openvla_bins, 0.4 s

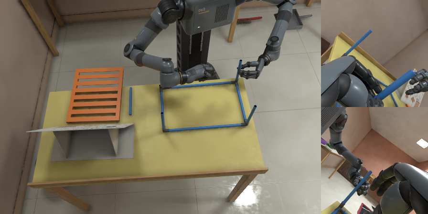R 231 -156 1348, 68 21 70, 68 -53 -50, 42, tips 17 17 124, 26 76 124, 6 76 125, -13 40 67. L 420 -188 1409, -99 12 8, -7 -87 48, 7, tips 15 -29 124, 24 -53 124, 6 -52 124, -14 -43 56. Base. Camera 2051, -6 -50 -86

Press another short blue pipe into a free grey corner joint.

128 128 128 128 128 128 110 128 128 128 128 128 128 128 128 128 128 128 128 132 127 132 123 121 133 0 128 128 128 128 128 128 128 128 128 128 128 128 128 128 128
